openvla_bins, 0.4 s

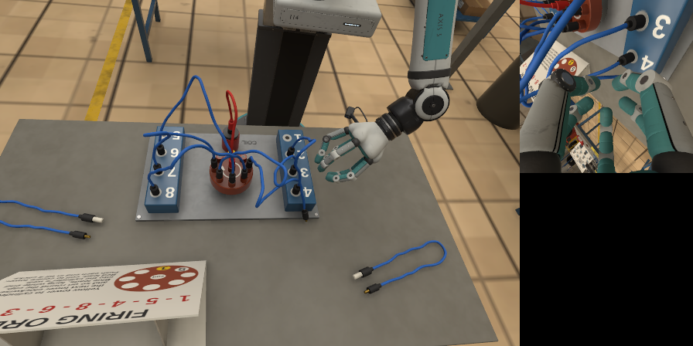R 162 -12 695, -76 55 35, 58 82 -4, 35, tips 0 -26 147, 24 -8 146, 15 21 146, -15 21 146, -25 -8 147. Base. Camera 1537, 12 -53 -84

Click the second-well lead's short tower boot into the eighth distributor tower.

111 137 120 131 120 124 57 128 128 128 128 128 128 128 128 128 128 128 128 128 128 128 128 128 128
